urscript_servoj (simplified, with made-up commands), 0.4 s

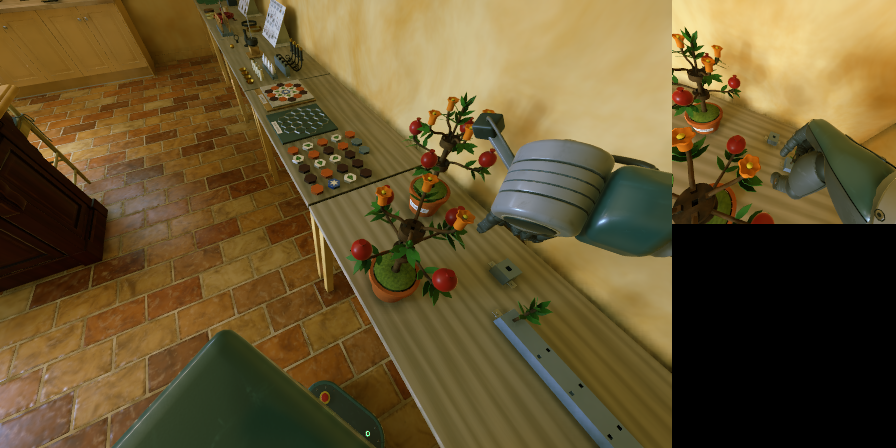R joints 107 36 -97 127 64 -98 132, 487 -46 1253, 19 19 -96, 79 -61 3, 15, tips 15 26 125, 15 68 126, 6 44 74, -10 40 66, -21 40 59. Torso joints 880. Base. Camera 116 38 1594, 50 34 -79, 56 -83 0
servoj([1.8677, 0.6244, -1.6923, 2.2185, 1.1088, -1.7067, 2.2967])
rq_move(216)
set_thumb([0.015, 0.026, 0.125])
set_index([0.015, 0.068, 0.126])
set_middle([0.006, 0.044, 0.074])
set_ring([-0.010, 0.040, 0.066])
set_little([-0.021, 0.040, 0.059])
set_torso([0.880])
set_base([0.000, 0.000, 0.0000])

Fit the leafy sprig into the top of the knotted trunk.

servoj([1.6660, 0.8224, -1.8084, 2.3083, 0.7502, -1.6461, 2.5457])
rq_move(231)
set_thumb([0.015, 0.029, 0.124])
set_index([0.015, 0.063, 0.125])
set_middle([0.006, 0.044, 0.075])
set_ring([-0.010, 0.040, 0.067])
set_little([-0.021, 0.039, 0.059])
set_torso([0.879])
